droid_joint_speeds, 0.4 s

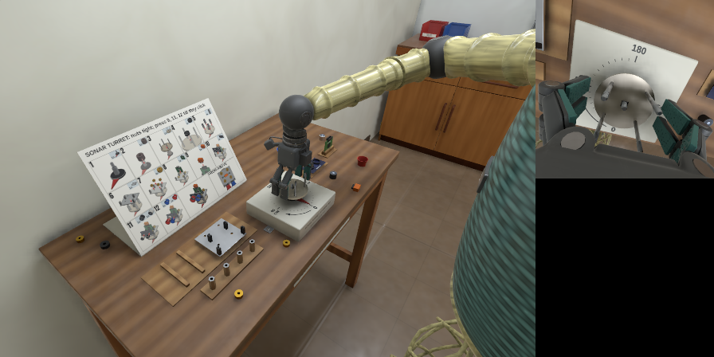R joints 69 51 91 118 70 82 68, 612 -175 90, 1 0 -100, 0 -100 0, 106. Torso joints 839. Base. Camera 221 436 648, 50 -63 -59, -79 -62 0

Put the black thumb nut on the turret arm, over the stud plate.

[0.24, -0.03, 0.15, 0.09, 0.28, 0.27, 0.02, 0.05, 0.003, 0.000, 0.000, 0.000]
